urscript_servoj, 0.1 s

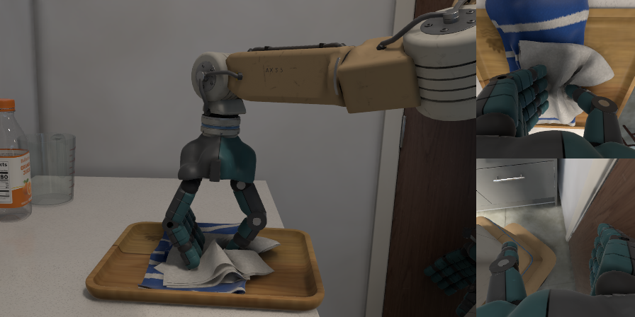R joints -23 8 64 80 -34 -15, 230 -226 621, 51 41 -75, 61 -80 -3, 156, tips 0 -96 181, 43 93 184, 14 93 184, -14 93 184, -43 93 184. L joints -4 62 93 61 -85 42, 364 584 948, 3 2 -100, -76 -65 -3, 36, tips 0 34 180, 43 -28 183, 14 -28 183, -14 -28 183, -43 -28 183. Torso joints 672. Camera -154 1108 1245, 65 -73 -21, -74 -67 3
servoj([-0.4071, 0.1376, 1.1253, 1.4033, -0.5984, -0.2676]) # right
rq_move(0) # right
set_thumb([0.000, -0.096, 0.181]) # right
set_index([0.043, 0.093, 0.184]) # right
set_middle([0.014, 0.093, 0.184]) # right
set_ring([-0.014, 0.093, 0.184]) # right
set_little([-0.043, 0.093, 0.184]) # right
servoj([-0.0780, 1.0811, 1.6165, 1.0564, -1.4901, 0.7317]) # left
rq_move(197) # left
set_thumb([0.000, 0.034, 0.180]) # left
set_index([0.043, -0.028, 0.183]) # left
set_middle([0.014, -0.028, 0.183]) # left
set_ring([-0.014, -0.028, 0.183]) # left
set_little([-0.043, -0.028, 0.183]) # left
set_torso([0.672])

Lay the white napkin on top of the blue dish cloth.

servoj([-0.4079, 0.1375, 1.1270, 1.4021, -0.5987, -0.2662]) # right
servoj([-0.0732, 1.0730, 1.6058, 1.0482, -1.4900, 0.7240]) # left
rq_move(168) # left
set_thumb([0.000, 0.049, 0.180]) # left
set_index([0.043, -0.032, 0.184]) # left
set_middle([0.014, -0.032, 0.184]) # left
set_ring([-0.014, -0.035, 0.184]) # left
set_little([-0.043, -0.032, 0.184]) # left
